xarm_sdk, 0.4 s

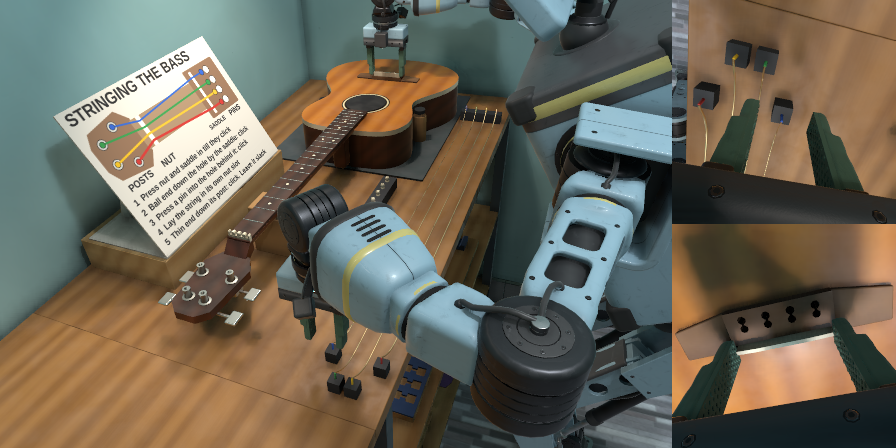R 617 -439 127, -1 0 -100, -100 0 1, 75. L 394 456 75, 1 2 -100, 100 1 1, 40. Base. Camera 114 939 676, 37 -72 -59, -91 -40 -8
right.set_servo_cartesian([617.0, -438.7, 127.1, 179.5, -0.1, -89.8])
right.set_gripper_position(579)
left.set_servo_cartesian([394.4, 456.2, 75.5, 179.6, -1.0, 90.3])
left.set_gripper_position(308)
base.move(0.0, 0.0, 0.0)

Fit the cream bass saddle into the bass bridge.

right.set_servo_cartesian([617.0, -438.5, 120.2, 179.5, -0.2, -90.0])
right.set_gripper_position(502)
left.set_servo_cartesian([394.5, 456.0, 75.5, 179.6, -1.0, 90.3])
